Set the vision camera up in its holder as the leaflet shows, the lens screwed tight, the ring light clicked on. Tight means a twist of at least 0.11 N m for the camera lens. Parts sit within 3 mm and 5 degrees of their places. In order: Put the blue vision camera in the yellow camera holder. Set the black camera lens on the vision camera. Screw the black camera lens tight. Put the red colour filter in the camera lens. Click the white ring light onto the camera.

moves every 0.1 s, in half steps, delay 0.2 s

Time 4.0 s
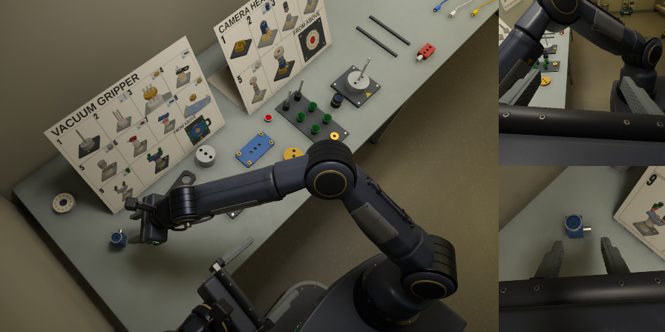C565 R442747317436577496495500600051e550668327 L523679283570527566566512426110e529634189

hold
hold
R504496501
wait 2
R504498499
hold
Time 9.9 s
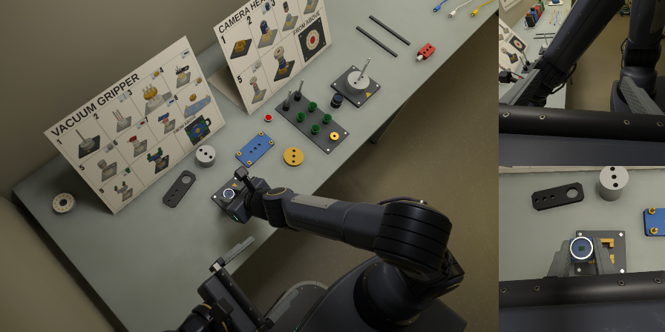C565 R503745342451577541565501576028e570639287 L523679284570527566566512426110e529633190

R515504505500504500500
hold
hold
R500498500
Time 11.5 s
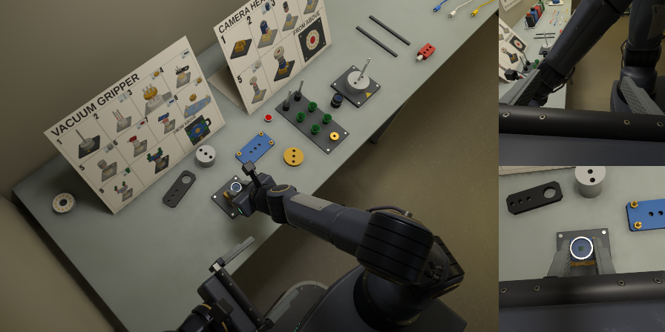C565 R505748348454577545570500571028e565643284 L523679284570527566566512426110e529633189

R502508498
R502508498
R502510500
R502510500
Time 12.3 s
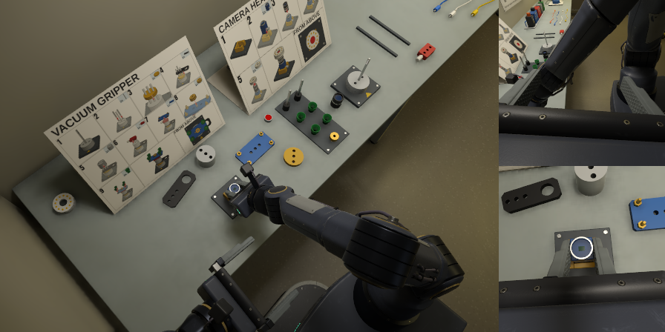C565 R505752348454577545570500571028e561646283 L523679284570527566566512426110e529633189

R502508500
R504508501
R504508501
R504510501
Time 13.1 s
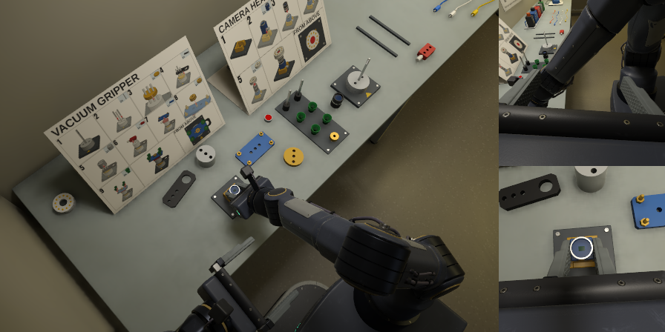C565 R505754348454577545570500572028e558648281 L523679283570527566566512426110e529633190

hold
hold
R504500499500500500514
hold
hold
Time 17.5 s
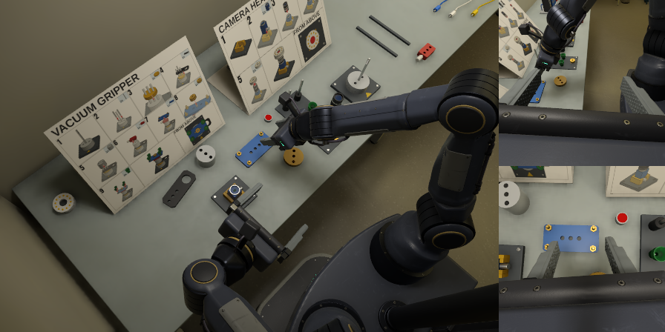C565 R531741388456584532558500581062e608636348 L528686313558538573576509435110e542635216

R561502542491468484500 L447536480482468507500
R563504542491464482500 L439542477480464507500
R561502542493464482500e556532547 L439542477481464505500
R561502542495462483500e552536546 L437542476481464505500
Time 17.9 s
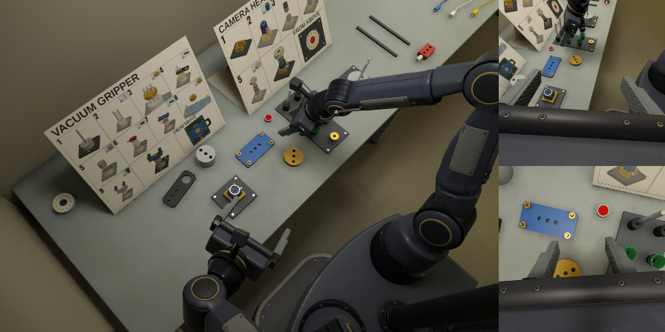C565 R543741397459589519540499591062e624640362 L518693310540548578587507451110e545636212

R563504544495464483500e547538543 L436542474481466503500
R563504544497464481500e534532535 L438542472479466502500
R565504545499466482500 L442540475480466500500
R565504547500464480500 L447536476480464500500
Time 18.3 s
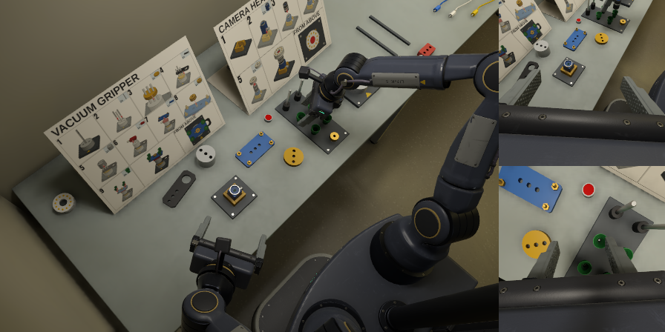C565 R555742406467594505515500599062e634647371 L504701305519559578596504474110e547635212

R565508547500464480500 L451534477480464498500
R561510546502464480500 L459528480484470497500
R561514544504466480500 L465524481488476498500
R559516543506464481500 L478514488492486499500
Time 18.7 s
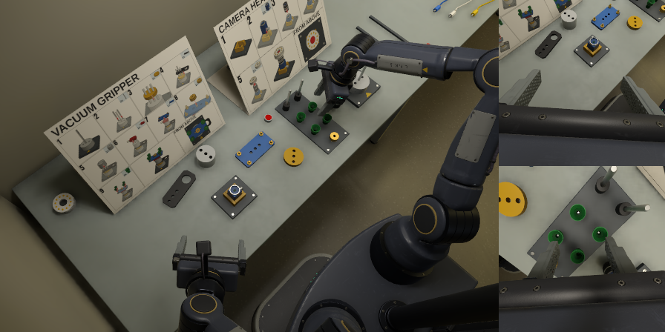C565 R568743415480598498490500600062e638652376 L493709301501570571600501498110e548634214

R556518541507466483500
R548518535507470485500
R538516527504476489500
R525510519503486492500
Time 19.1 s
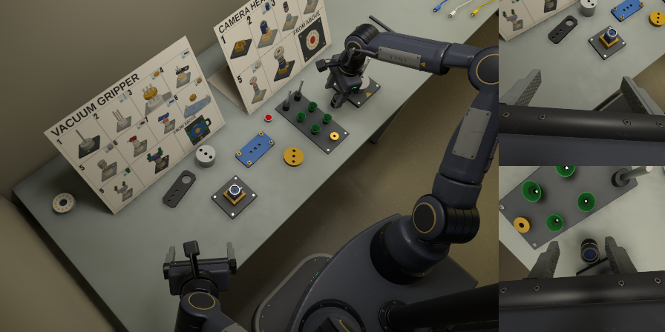C565 R580747425494600498466500594062e638656380 L488713299494574567600500509110e546634216

R511504506503494496500
hold
hold
hold
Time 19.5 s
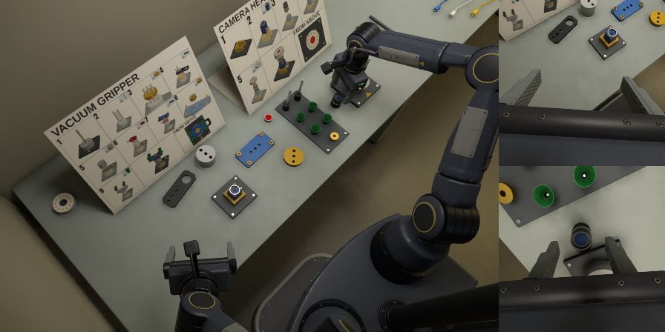C565 R585749429500600500455500589062e639658382 L488713299494574567600500509110e546634216

hold
L503498496
hold
hold
hold
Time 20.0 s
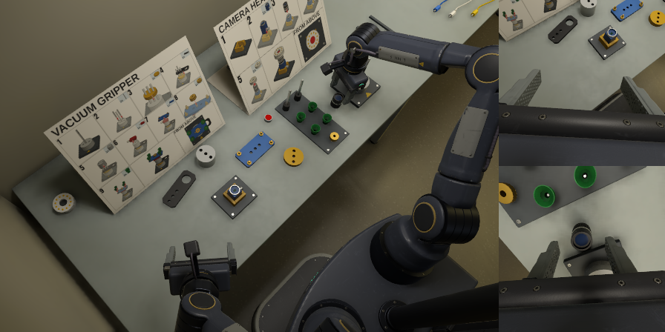C565 R585749429500600500455500589062e639658381 L488712298494574567600500509110e547634216

R500516498500500500485
R502534498
R504544499
R504538501
R504524499
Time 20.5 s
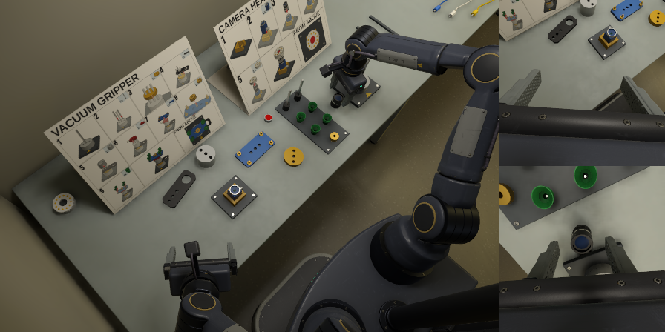C565 R585753429500600500455500589062e638659383 L488712298494574567600500509110e547634216

R502508498
hold
R500498498500500500477
hold
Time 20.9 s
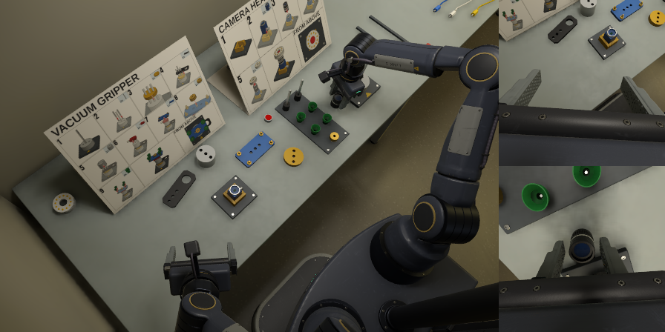C565 R586758429500600500455500589047e638662385 L488712298494574567600500509110e547634216

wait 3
R500498498500500500490
hold
hold
R498470498
R495442493500498500500
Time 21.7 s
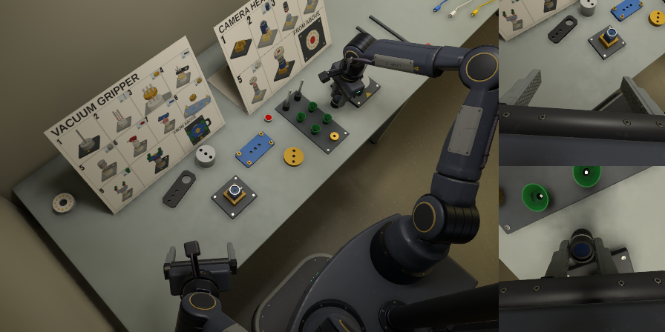C565 R586758429500600500455500589032e638662385 L488712298494574567600500509110e547634216

R483426481502486500500
R470432466500472500500
R456444453500462500500
R447458443500460500500
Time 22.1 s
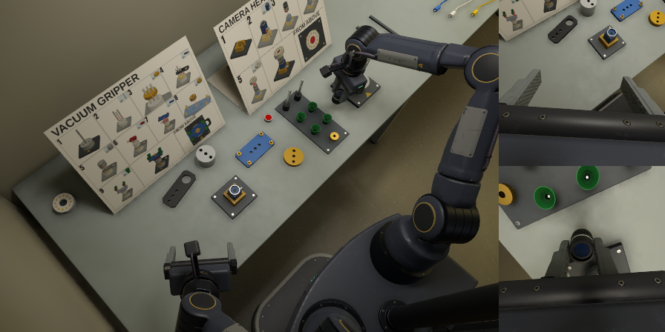C565 R584749427500600500452500588032e639658381 L488712298494574567600500509110e547634216

R437474433500462500500
R428480426500464500500
R425486421500462500500
R427488421500460500500
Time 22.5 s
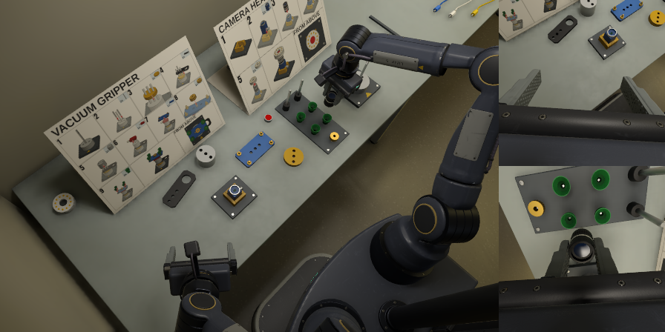C565 R574741417500600500430500572032e636654378 L488712298494574567600500509110e547634216

R430490426498462500500
R430490428498462500500
R430490428500460500500
R429490424500460502500
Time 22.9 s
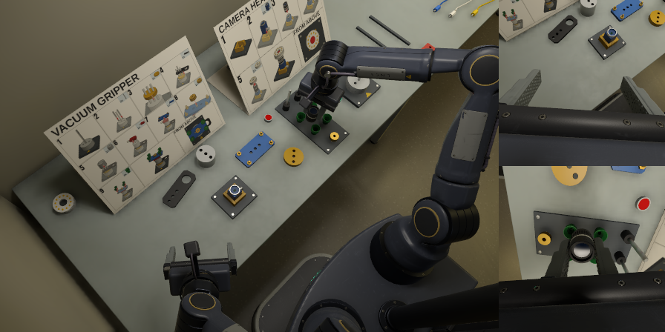C565 R558738401500600500413500550032e629654379 L488712298494574567600500509110e547634216

R430490426500460502500
R430490426500460500500
R428490426500460500500
R430492426500462500500
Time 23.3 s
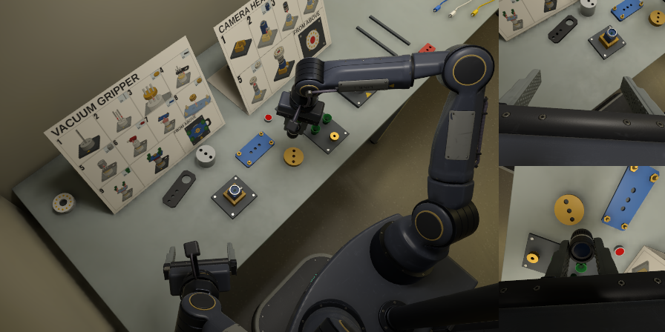C565 R544737386500600500403500524032e619656380 L488712298494574567600500509110e547634216

R432494426500462502500
R429496424500460502500e425516486
R432502428500462500500
R432508428500462500500
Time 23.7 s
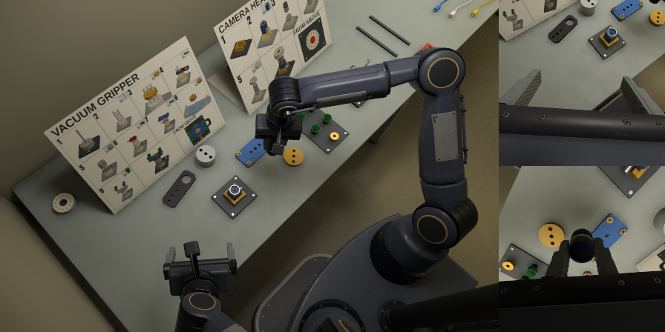C565 R529735371500600500400500496032e605659380 L488713298494574567600500509110e547634216

R432516428500460502500
R433518431500462502500
R445518443500468500500
R460514454500474500500
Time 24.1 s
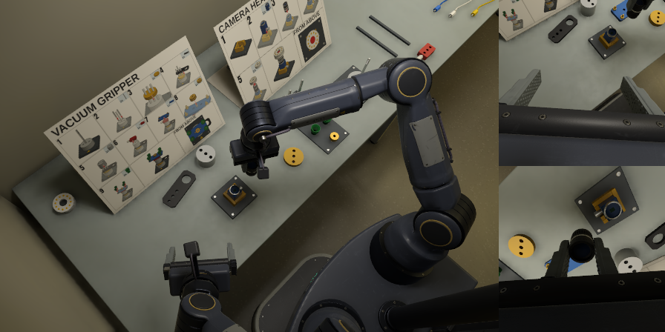C565 R515737356500600500405500469032e589664376 L488713298494574567600500509110e547634216

R480508476500486502500
hold
hold
hold
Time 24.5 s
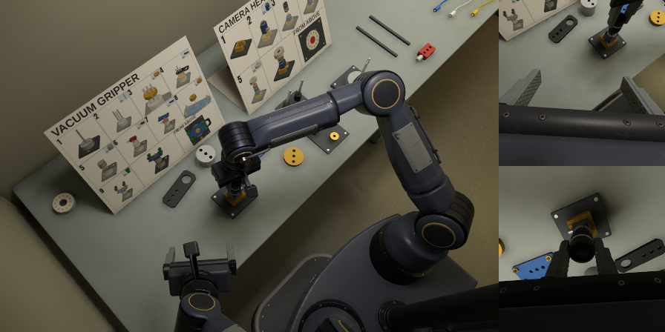C565 R506740347500600500412500452032e579669372 L488713298494574567600500509110e547634216

R502498500
hold
R502500500
R502504500
R504508501
R504508501
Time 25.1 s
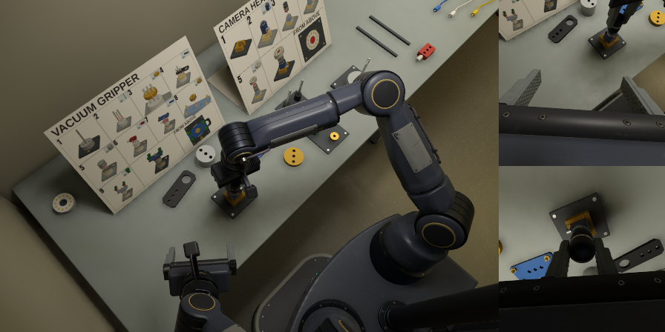C565 R506740347500600500412500452032e579669372 L488713298494574567600500509110e547634216

R504508501
R502508500
R502508500
R502506500
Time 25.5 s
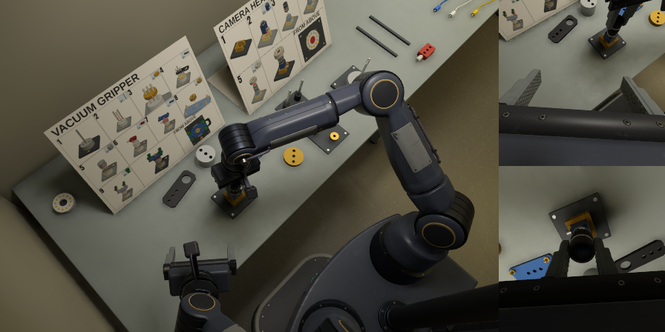C565 R506742347500600500412500452032e579670373 L488713298494574567600500509110e547634216

R502506498
R502508498
R502498500
hold
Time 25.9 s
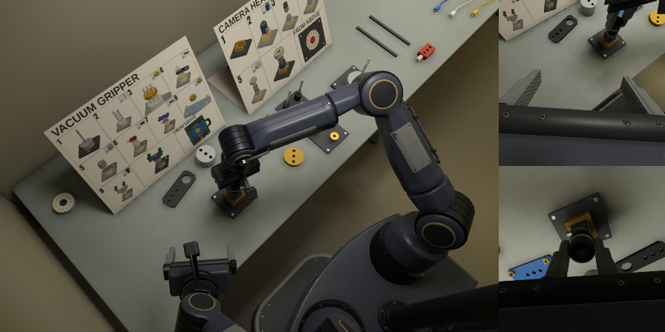C565 R506744347500600500412500452032e578670373 L488712298494574567600500509110e547634216

hold
hold
hold
hold
R502498500502528500500
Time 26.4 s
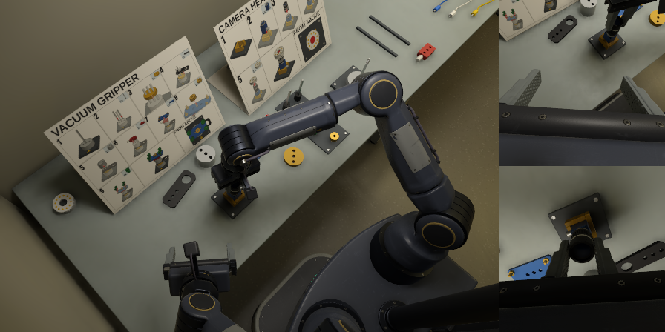C565 R506744347500600500412500452032e579670373 L488713298494574567600500509110e547634216

R502498500502560500500
R502498500500590500500
R502498500500608500500
R502498500502618500500
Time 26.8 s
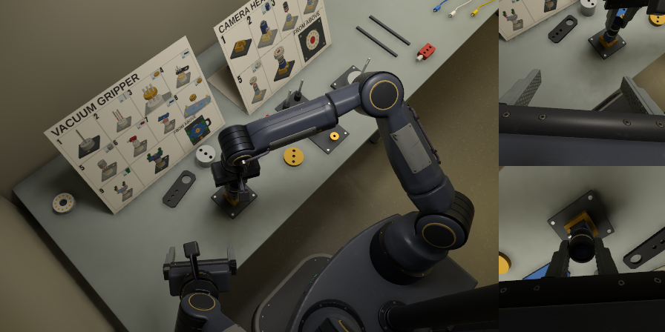C565 R506744347500600500403500477032e578669372 L488713298494574567600500509110e547634216

R502498500502618500500
R502498500502618502500
R502498500502618502500
R502498500502618500500
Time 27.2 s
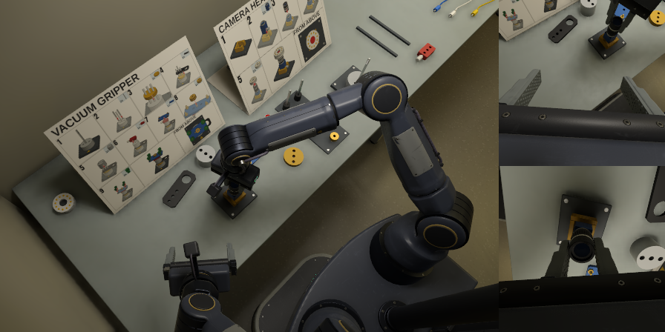C565 R506744347501600500417501555032e578665368 L488713298494574567600500509110e547634216

R502498500500620500500e497476471
R502498500502620500500
R502500500502616500500
R502500500502618500500
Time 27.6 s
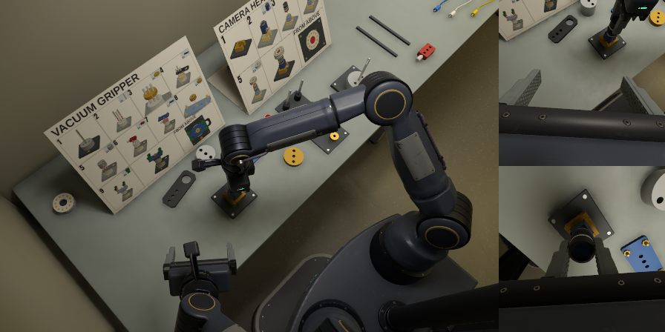C565 R506744347500600499485501599032e578660363 L488713298494574567600500509110e547634216

R502500500502618500500
R502500500502618500500e497488481
R502500500502616500500e499498496
R502500500502620502500
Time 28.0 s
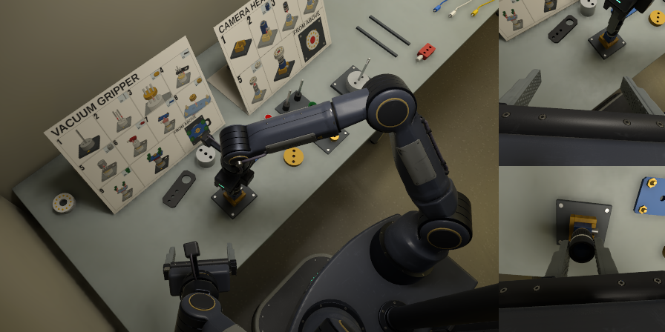C565 R506744347500600500562500578032e578656358 L488713298494574567600500509110e547634216

R502500500502618502500e500500500
R502500500500618500500e500502502
R502500500500620500500e500502502
R502500498500620500500e500500500
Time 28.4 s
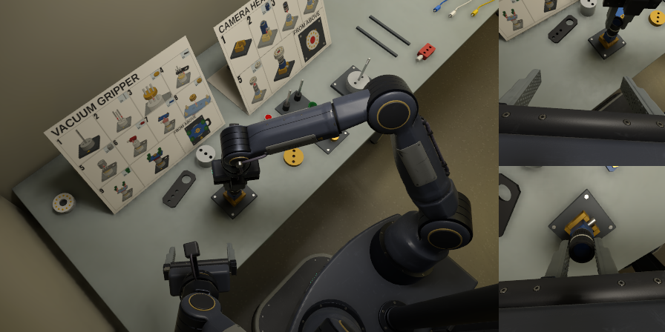C565 R506744347500600501600500506032e578655357 L488713298494574567600500509110e547634216

R502500498502614500500
R502500500500600502500e498494489
R502500500500580502510
R502500500500548500509
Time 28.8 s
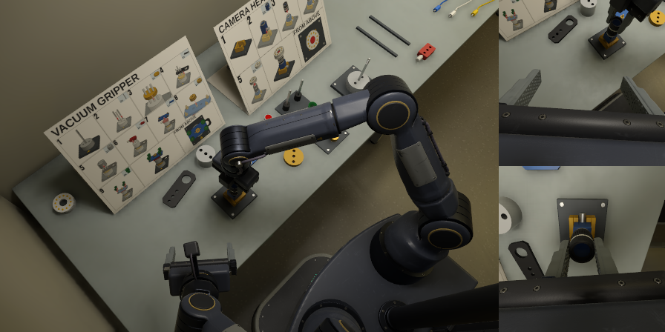C565 R506744347500600501573500431032e578655356 L488712298494574567600500509110e547634216

R502500498500520500500
hold
R502498500
hold
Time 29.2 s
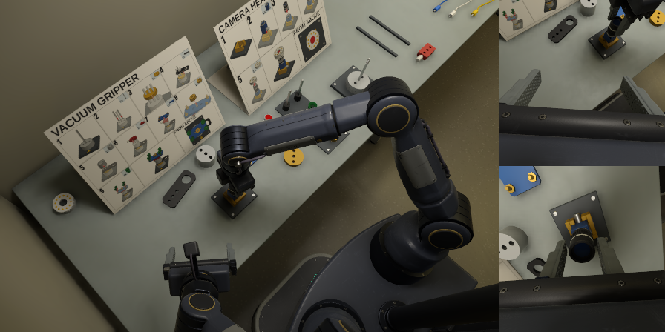C565 R506744347500600500549500413041e577654354 L488713298494574567600500509110e547634216

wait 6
R504498501
hold
hold
hold
R504498499500454500500
R504498499500408500500
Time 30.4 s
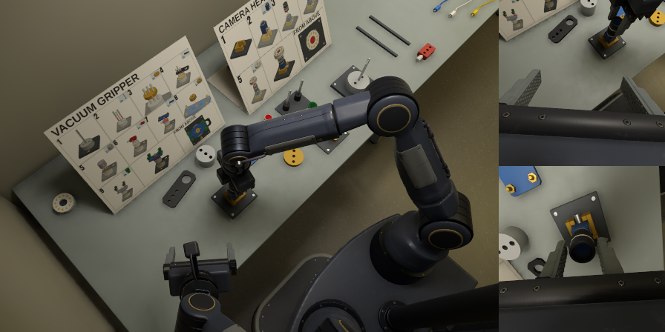C565 R506744347500600500550500413041e578654354 L488713298494574567600500509110e547634216

R504500501500384500500
R502500500500382500500
R502500500500382500500
R502498500500382500500
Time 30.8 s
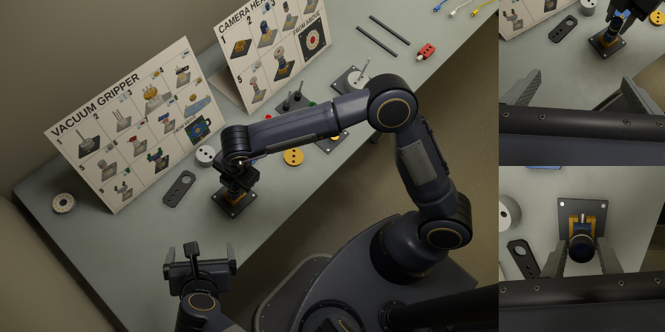C565 R506744347500600500586500449041e578656358 L488713298494574567600500509110e547634216

R502498500500382500500
R502500498500380500500
R502500500500382500500
R502498500500380500500
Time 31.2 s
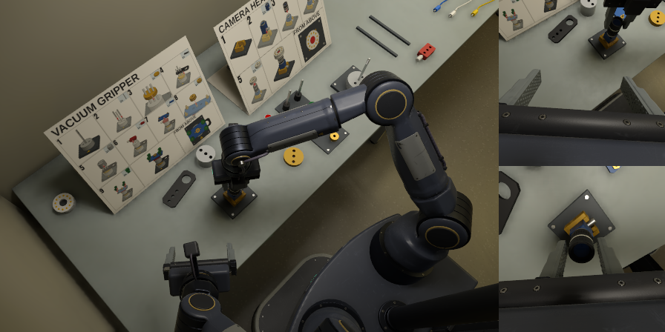C565 R506744347500600500596500529041e579660364 L488713298494574567600500509110e547634216

R502498500500382500500
R502498498500382500500
R504500501500382500500
R502500498500384500500
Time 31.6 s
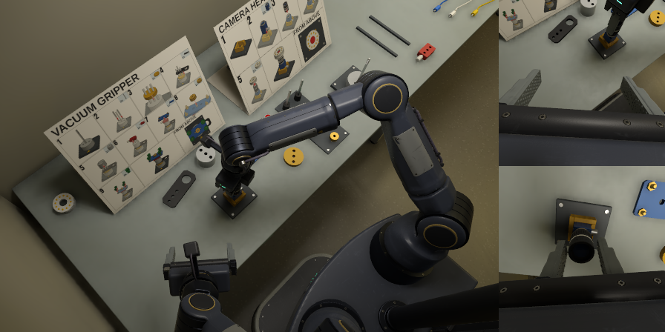C565 R506744347500600500543500590041e579665369 L488713298494574567600500509110e547634216

R502500500498382500500
R502498498498380500500
R504498501500384500500
R502498498500382500500
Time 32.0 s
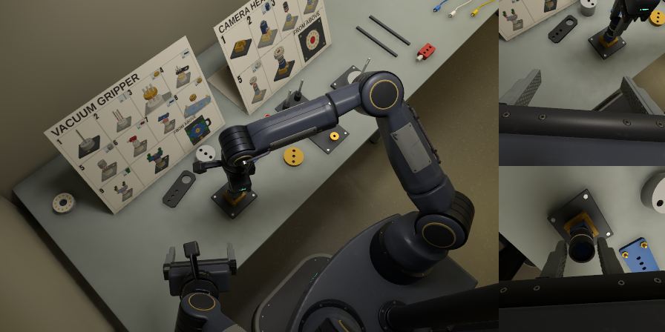C565 R506744347500600500461500592041e579670373 L488713298494574567600500509110e547634216

R502500498500382500500
R502500500500382500500
R502498500500380500500
R502498500500380500500
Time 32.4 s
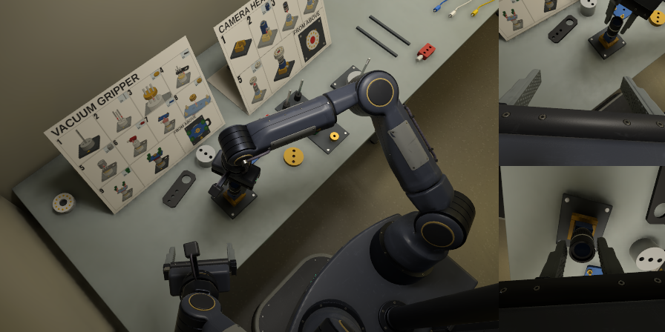C565 R506744347500600500406500534041e578675376 L488713298494574567600500509110e547634216

R502498498500384500500
R502500498500384500500
R502500500500382500500
R502498500500390500500
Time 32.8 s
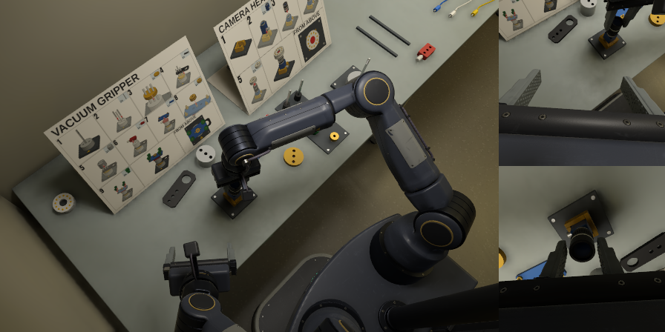C565 R506744347500600500412500453041e578679378 L488713298494574567600500509110e547634216

R502498498500428500500
R502498498500472500500
hold
R502498500500500500485
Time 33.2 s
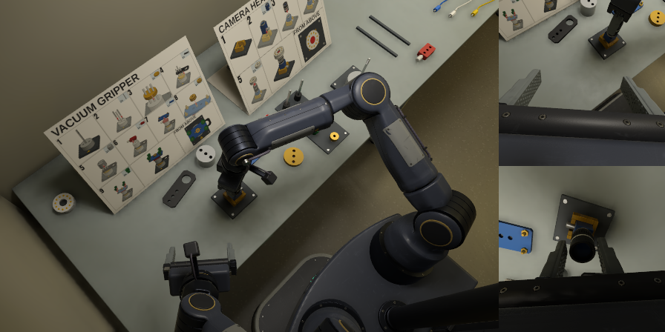C565 R506744347500600500464500407041e577683380 L488713298494574567600500509110e547634216

hold
hold
hold
hold
